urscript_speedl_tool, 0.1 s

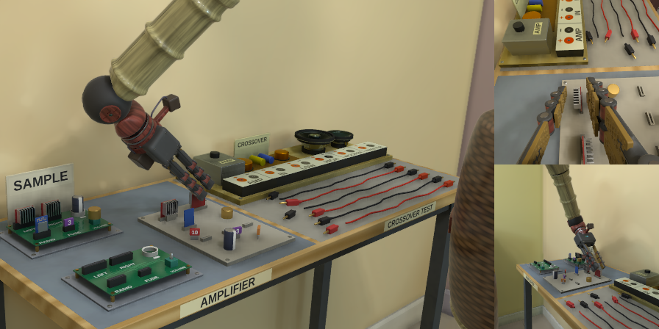R -79 447 1277, 51 69 51, 71 0 -71, 32. Camera 509, 2 30 95, 100 -6 0

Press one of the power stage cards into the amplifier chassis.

speedl(in_tool([-0.006, -0.001, 0.013, 0.00, 0.00, 0.00]), a=5)
rq_move(193)
